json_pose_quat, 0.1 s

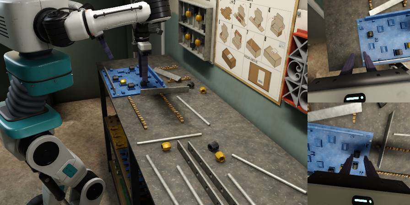R 450 -151 65, 0 0 -100, -42 -91 0, 41. L 493 181 83, 34 -16 -93, -42 -91 0, 36. Base. Camera -365 -1151 552, 59 68 -43, 75 -67 -2
{"right": {"position": [0.450, -0.151, 0.065], "rotation": [0.000, -0.976, 0.217, 0.000], "gripper": 0.041}, "left": {"position": [0.493, 0.181, 0.083], "rotation": [0.040, 0.959, -0.213, 0.185], "gripper": 0.036}, "base": [0.000, 0.000, 0.000]}

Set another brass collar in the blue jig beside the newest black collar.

{"right": {"position": [0.428, -0.186, 0.085], "rotation": [0.000, -0.976, 0.217, 0.001], "gripper": 0.042}}
